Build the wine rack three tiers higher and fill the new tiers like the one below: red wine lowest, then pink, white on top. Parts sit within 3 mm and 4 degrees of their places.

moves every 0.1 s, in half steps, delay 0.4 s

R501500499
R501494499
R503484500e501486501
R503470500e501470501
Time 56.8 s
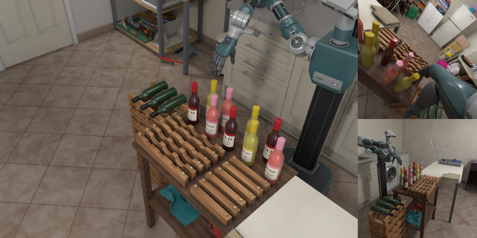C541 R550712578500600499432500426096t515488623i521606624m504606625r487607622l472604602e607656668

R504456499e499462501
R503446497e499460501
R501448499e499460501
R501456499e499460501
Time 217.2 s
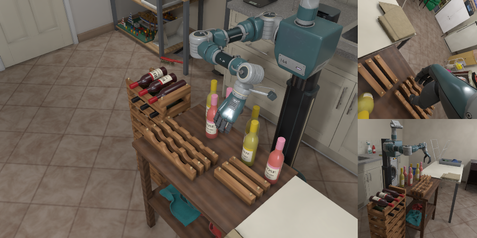C541 R545714477498596529440523423037t515521624i521573625m504573625r487573622l472575609e520670557

R513602467500508500500e535550473
R508606475500504500500e534554477
R506602480499502501500e530550484
R504592487499502501500
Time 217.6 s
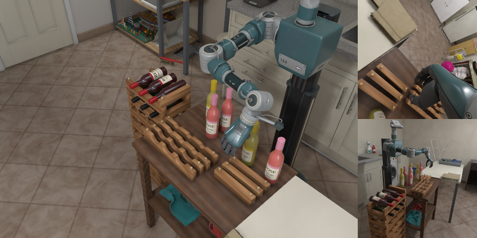C541 R551732464504595530430524433037t515521624i521573625m504573625r487573622l472575609e530678543

R503576492
R501558496
R501538499
R501516501
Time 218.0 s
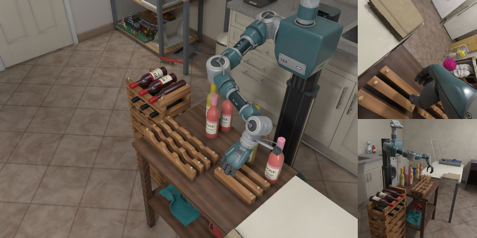C541 R552754458505595531428524436037t515521624i521573625m504573625r487573622l472575609e537689538

hold
R501498501
hold
hold
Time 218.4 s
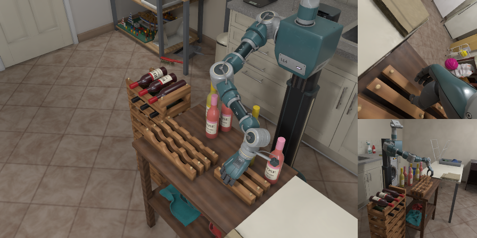C541 R552765457505595531427524436037t515521624i521573625m504573625r487573622l472575609e541696537

hold
hold
R503500503
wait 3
R500504500
R500510500501500499500
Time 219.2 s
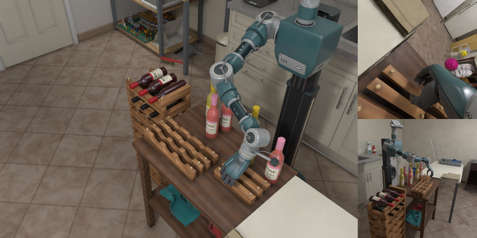C541 R552765458505595530427524436037t515521624i521573625m504573625r487573622l472575609e541696537

R501516501
R501520501
R501528501
R503532500
R503528500e514524503
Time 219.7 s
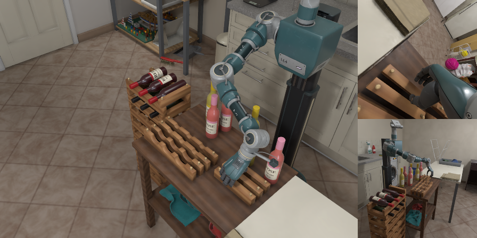C541 R552767458505595531428525436037t515521624i521573625m504573625r487573622l472575609e542697537

R501522501e513524504
R500514503e510520504
R501508501e507516504
hold
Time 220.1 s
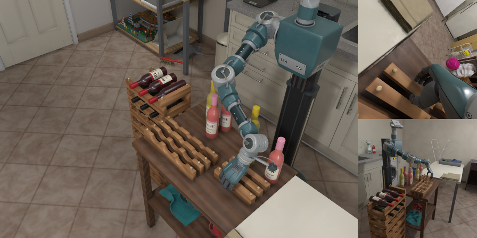C541 R552773457505595531428525436037t515521624i521573625m504573625r487573622l472575609e543700537

hold
hold
hold
hold
